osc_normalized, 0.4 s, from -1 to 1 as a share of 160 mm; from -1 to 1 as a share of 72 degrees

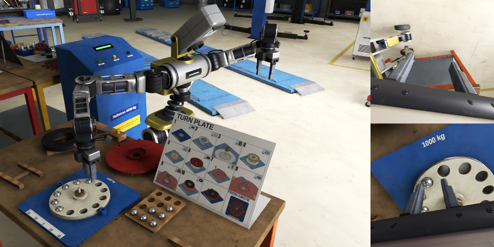R 163 -655 68, 0 0 -100, 100 -4 0, 34. L 390 200 317, 0 0 -100, 97 -25 0, 70. Base. Camera 1100 -1151 793, -60 66 -45, 74 68 1

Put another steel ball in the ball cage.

[0.573, 0.202, -0.005, -0.016, -0.005, 0.393, 0.37, 0.000, 0.000, 0.000, 0.000, 0.000, 0.000, -0.28, 0.000, 0.000, 0.000]
